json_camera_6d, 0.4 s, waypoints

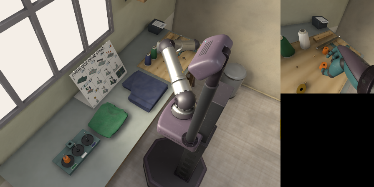R 308 -336 1875, -38 54 75, 8 -79 60, 27, tips 15 18 124, 15 76 125, 6 43 74, -10 40 66, -22 39 60. Base. Camera 1363, 1 -61 -79
{"arm": {"position": [0.308, -0.336, 1.875], "rotation": [-0.921, -0.292, -0.258, 0.082, -0.792, 0.604], "gripper": 0.027, "thumb": [0.015, 0.018, 0.124], "index": [0.015, 0.076, 0.125], "middle": [0.006, 0.043, 0.074], "ring": [-0.010, 0.040, 0.066], "little": [-0.022, 0.039, 0.060]}, "base": [0.000, 0.000, 0.000]}

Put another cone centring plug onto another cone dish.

{"arm": {"position": [0.308, -0.314, 1.903], "rotation": [-0.921, -0.293, -0.257, 0.082, -0.790, 0.607], "gripper": 0.027, "thumb": [0.015, 0.018, 0.124], "index": [0.015, 0.076, 0.125], "middle": [0.006, 0.043, 0.074], "ring": [-0.010, 0.040, 0.065], "little": [-0.021, 0.039, 0.060]}, "base": [0.000, 0.000, 0.000]}
